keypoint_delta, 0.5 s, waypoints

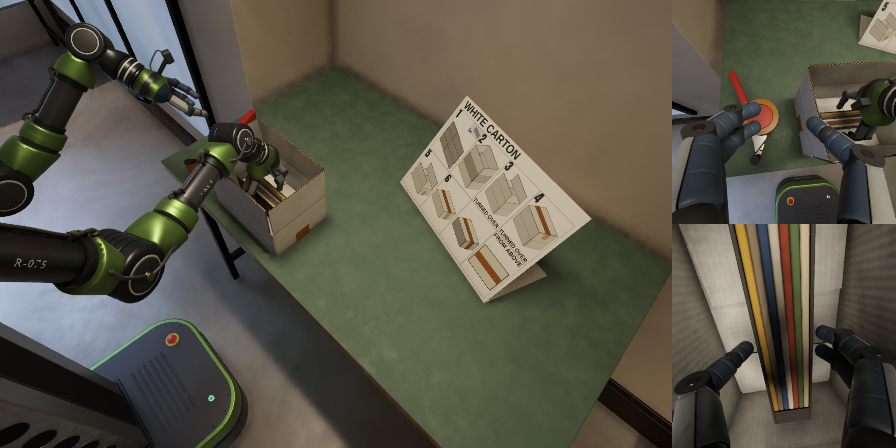R -184 791 667, -5 100 -5, -71 -7 -70, 68, tips 0 -43 145, 12 42 147, -12 43 147. L -343 594 787, 55 74 38, 56 0 -83, 50, tips 0 34 145, 12 -33 146, -12 -33 147. Base. Camera 855, 0 81 58, 100 0 0

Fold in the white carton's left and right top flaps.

R500440500503500503497500497t500500500i500501500m500501500 L500500500498500504503500496t500500500i500500500m500500500 B500500500
